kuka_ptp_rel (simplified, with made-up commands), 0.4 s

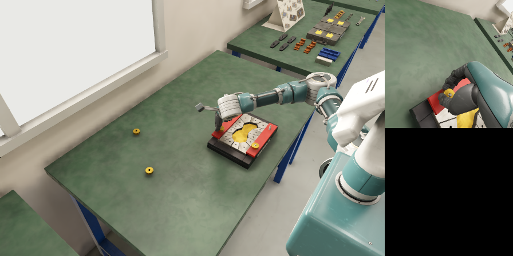R joints 80 60 -91 111 46 -93 108, 539 -294 916, 2 1 -100, 56 -83 0, 12, tips 23 34 122, 23 57 124, 7 65 126, -10 43 56, -22 42 51. Torso joints 691. Base. Camera 131 435 1696, 43 -58 -69, -79 -62 2

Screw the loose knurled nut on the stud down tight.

PTP_REL {A1 -0.31, A2 -2.42, A3 0.86, A4 -2.72, A5 2.37, A6 -4.53, A7 6.25}
GRIP(25.6)
SET_thumb({thumb_x -1.0, thumb_y -12.8, thumb_z 2.1})
SET_index({index_x 1.4, index_y 7.3, index_z 1.5})
SET_middle({middle_x -0.6, middle_y 12.9, middle_z 3.8})
SET_base({forward 0.1, left -0.1, turn_left -0.13})
